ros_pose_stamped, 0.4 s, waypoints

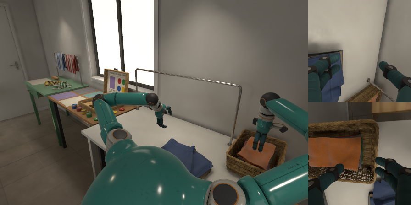R 565 -240 215, 16 -1 -99, -99 2 -16, 63, tips 0 -41 145, 12 39 146, -12 39 146. L 511 270 202, 64 1 -77, 77 0 64, 79, tips 0 49 146, 12 -48 147, -12 -48 147. Base. Camera -286 -286 695, 72 60 -36, 64 -77 0
right_pose: {position: {x: 0.5652, y: -0.2405, z: 0.2150}, orientation: {x: -0.699, y: 0.710, z: -0.058, w: 0.054}}
right_gripper: {position: 0.0627}
right_thumb: {thumb_x: 0.0000, thumb_y: -0.0406, thumb_z: 0.1454}
right_index: {index_x: 0.0115, index_y: 0.0392, index_z: 0.1465}
right_middle: {middle_x: -0.0115, middle_y: 0.0392, middle_z: 0.1463}
left_pose: {position: {x: 0.5105, y: 0.2703, z: 0.2016}, orientation: {x: 0.665, y: 0.665, z: 0.242, w: 0.238}}
left_gripper: {position: 0.0795}
left_thumb: {thumb_x: 0.0000, thumb_y: 0.0487, thumb_z: 0.1457}
left_index: {index_x: 0.0115, index_y: -0.0481, index_z: 0.1469}
left_middle: {middle_x: -0.0115, middle_y: -0.0477, middle_z: 0.1468}
base: {forward: 0.0000, left: 0.0000, turn_left: 0.000}

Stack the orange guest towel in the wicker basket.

right_pose: {position: {x: 0.5207, y: -0.2585, z: 0.2401}, orientation: {x: -0.700, y: 0.711, z: -0.047, w: 0.048}}
right_gripper: {position: 0.0810}
right_thumb: {thumb_x: 0.0000, thumb_y: -0.0494, thumb_z: 0.1454}
right_index: {index_x: 0.0115, index_y: 0.0485, index_z: 0.1465}
right_middle: {middle_x: -0.0115, middle_y: 0.0480, middle_z: 0.1463}
left_pose: {position: {x: 0.5104, y: 0.2703, z: 0.2017}, orientation: {x: 0.665, y: 0.665, z: 0.243, w: 0.238}}
left_gripper: {position: 0.0800}
left_thumb: {thumb_x: 0.0000, thumb_y: 0.0489, thumb_z: 0.1456}
left_index: {index_x: 0.0115, index_y: -0.0485, index_z: 0.1469}
left_middle: {middle_x: -0.0115, middle_y: -0.0481, middle_z: 0.1467}
base: {forward: -0.0001, left: 0.0002, turn_left: 0.000}
